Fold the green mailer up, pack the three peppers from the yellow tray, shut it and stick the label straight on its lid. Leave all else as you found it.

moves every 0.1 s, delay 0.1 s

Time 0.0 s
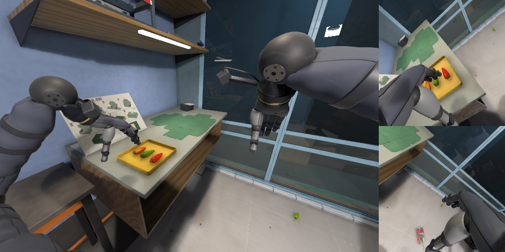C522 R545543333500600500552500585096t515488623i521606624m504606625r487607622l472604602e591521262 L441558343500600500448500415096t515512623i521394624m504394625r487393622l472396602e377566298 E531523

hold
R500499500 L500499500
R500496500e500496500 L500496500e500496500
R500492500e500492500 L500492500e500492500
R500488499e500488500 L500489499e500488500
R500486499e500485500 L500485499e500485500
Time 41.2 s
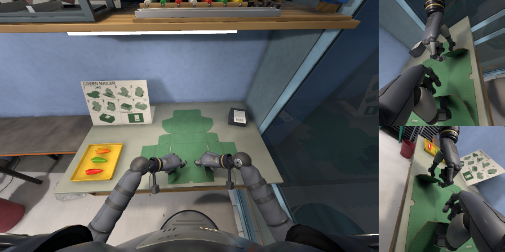C550 R516658315485599506406483531017t517524606i517569607m506544574r490540566l479539560e580630238 L482658314515599508410517460018t517476607i517430608m506456574r490460566l478461560e414630235 E500550

R531476514498488495500e522490533 L468477511497512505500
R538482518498488496500e524487533 L460482515498512504500
R536484518499489496500 L462484514498511504500
R523490511499493498500 L477490509499507502500
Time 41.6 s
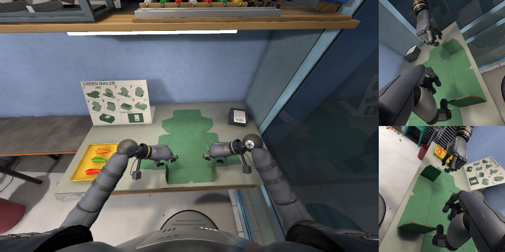C550 R531648322491600502402490515017t517524606i517569607m506544574r490540566l479539560e589625251 L467649319509600502403509476017t517476607i517430608m506456574r490460566l478461560e403625248 E500550

L492496503
hold
hold
R503502521 L495502519
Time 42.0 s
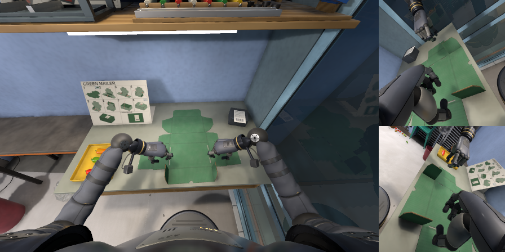C550 R533648323491600501401491512017t517524606i517569607m506544574r490540566l479539560e590624254 L464648320509600502403509478017t517476607i517430608m506456574r490460566l478461560e402624250 E500550

R507504541 L489504539
R508504550 L487504549e509495537
R508504550 L487504549e511494537
R508503548501500499500 L487503547500500501500
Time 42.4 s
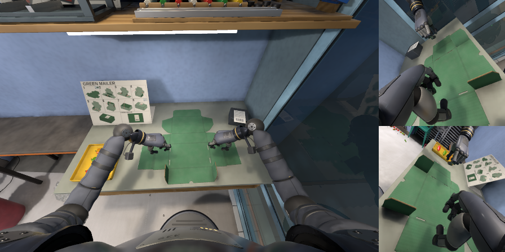C550 R536649341491600500401491513017t517524606i517569607m506544574r490540566l479539560e587621268 L459649337509600502403509478017t517476607i517430608m506456574r490460566l478461560e405622263 E500550

R508502546 L487503545
R509502546 L487503546
R508503548 L487503547
R508504548 L487503547
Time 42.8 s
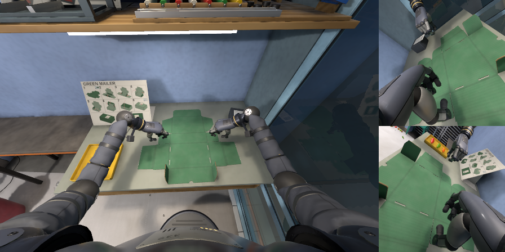C550 R540651362491600501401491512017t517524606i517569607m506544574r490540566l479539560e581613286 L454651358509600501403509478017t517476607i517430608m506456574r490460566l478461560e409616280 E500550

R508505544 L487505543
R508514527 L490514526
R506524509 L494524508
R505529499 L495529498
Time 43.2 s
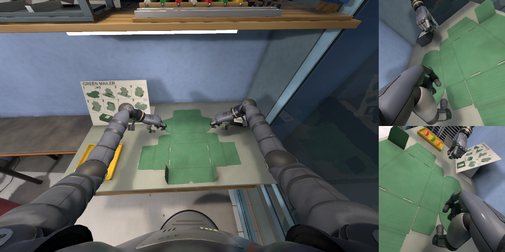C550 R543656374491600501401491512017t517524606i517569607m506544574r490540566l479539560e576605296 L450657370509600501403509478017t517476607i517430608m506456574r490460566l478461560e414610289 E500550

R505530499 L495530498
R503536500 L497536499
R501541500 L500541500
R500533500 L500533500
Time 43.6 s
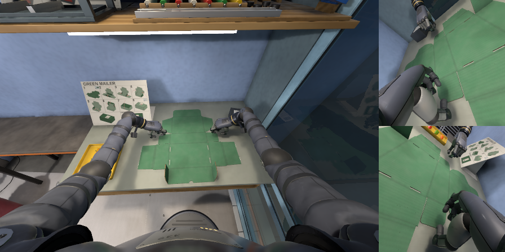C550 R544672374491600501401491512017t517524606i517569607m506544574r490540566l479539560e571603300 L449672370508600501403509478017t517476607i517430608m506456574r490460566l478461560e417611291 E500550

R500520500 L500520500
R500508499 L499508500
L500502499
hold
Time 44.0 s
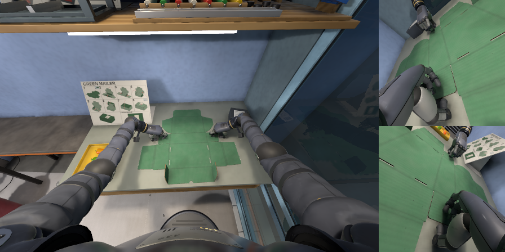C550 R544677374491600502401491512017t517525606i517569607m506544574r490540566l479539560e568601303 L448677370508600502403509478017t517476606i517431607m506456574r490460566l478461560e419611292 E500550

hold
hold
hold
R497501500t500499500 L503502500t501500500
R494501500 L506502500
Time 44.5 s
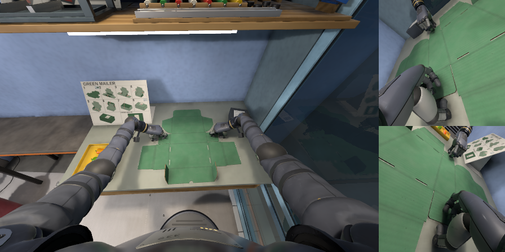C550 R544677374492600502401491512017t517524606i517569607m506544574r490540566l479539560e568601303 L449677370508600502403508478017t517476606i517431607m506456574r490460566l478461560e419611292 E500550

R492501500 L508502500
R493500500 L507501500i499499501
R496497500 L505498499i499498501
R497494500t501501500 L504494499
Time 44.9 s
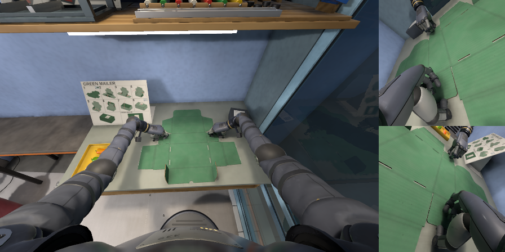C550 R542676374492600501401492512019t517523607i517569607m506544574r490540566l479539560e568603302 L451676370508600502403508478018t517477607i517431608m506456574r490460566l478461560e420611292 E500550

R497490501 L504490500t500499500
R496487500t501503499 L504487500i500501500
R495484499 L506485500t500498499
R492483499 L508482500t500497498
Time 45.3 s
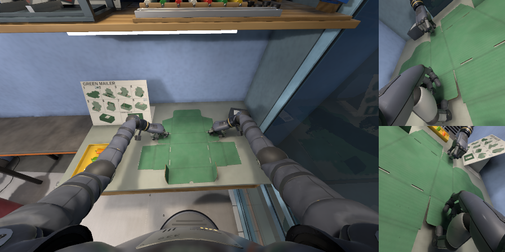C550 R541672374492600501401492512019t517522607i517569607m506544574r490540566l479539560e570605299 L452672370508600502403508478020t517478608i517430608m506456574r490460566l478461560e419612291 E500550

R489481500t501504498 L511481500
R486481499 L514481500t500495498
R483482499t500505498 L517482500t501495498
R480485499 L521483501t501495498
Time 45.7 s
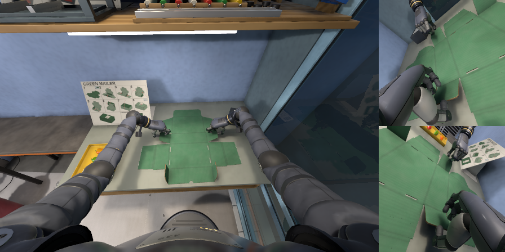C550 R537664374492600502401492512018t517523606i517569607m506544574r490540566l479539560e571607298 L455665370508600502403508478019t516478607i517431608m506456574r490460566l478461560e418612290 E500550

R476488499t500504499 L524487501t501495499
R474491499t500504500 L526490501
R473495499 L527495501
R474498500500501501500 L527499502500499499500
